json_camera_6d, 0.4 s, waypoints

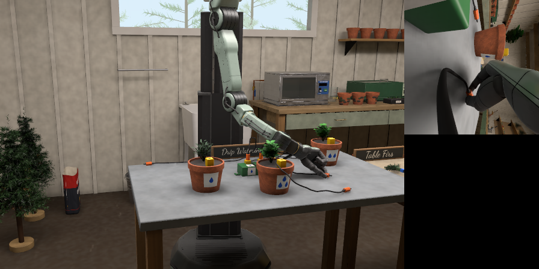R 551 177 1673, 64 73 -23, 56 -25 79, 3, tips 17 40 148, 21 70 150, 8 53 81, -13 49 72. Base. Camera 543, 0 -98 -21
{"arm": {"position": [0.551, 0.177, 1.673], "rotation": [-0.519, 0.634, 0.573, 0.563, -0.251, 0.788], "gripper": 0.003, "thumb": [0.017, 0.040, 0.148], "index": [0.021, 0.070, 0.150], "middle": [0.008, 0.053, 0.081], "ring": [-0.013, 0.049, 0.072]}, "base": [0.000, 0.000, 0.000]}

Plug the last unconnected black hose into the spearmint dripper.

{"arm": {"position": [0.551, 0.172, 1.671], "rotation": [-0.525, 0.627, 0.575, 0.563, -0.251, 0.787], "gripper": 0.000, "thumb": [0.022, 0.060, 0.142], "index": [0.025, 0.051, 0.142], "middle": [0.008, 0.053, 0.076], "ring": [-0.013, 0.051, 0.067]}, "base": [0.000, 0.000, 0.000]}
